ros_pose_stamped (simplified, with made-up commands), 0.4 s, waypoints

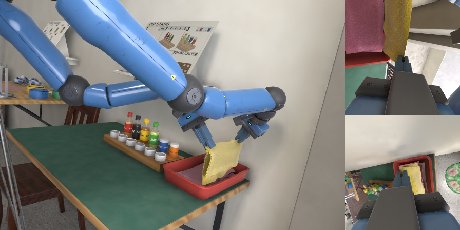R 750 -315 164, 37 51 -78, 0 -84 -55, 5. L 541 -313 165, 20 -63 -75, 0 -77 64, 5. Base. Camera -108 -700 384, 74 64 -19, 67 -73 15
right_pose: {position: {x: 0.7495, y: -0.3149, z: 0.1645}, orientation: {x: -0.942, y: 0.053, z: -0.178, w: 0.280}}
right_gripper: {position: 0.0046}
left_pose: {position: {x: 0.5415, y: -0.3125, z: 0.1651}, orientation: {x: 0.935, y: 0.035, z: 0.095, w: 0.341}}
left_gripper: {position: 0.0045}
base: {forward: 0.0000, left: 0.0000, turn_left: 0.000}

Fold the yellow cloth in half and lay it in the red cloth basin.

right_pose: {position: {x: 0.7503, y: -0.3134, z: 0.1340}, orientation: {x: -0.943, y: 0.055, z: -0.185, w: 0.272}}
right_gripper: {position: 0.0000}
left_pose: {position: {x: 0.5415, y: -0.3102, z: 0.1343}, orientation: {x: 0.939, y: 0.035, z: 0.095, w: 0.329}}
left_gripper: {position: 0.0000}
base: {forward: -0.0001, left: 0.0000, turn_left: 0.000}
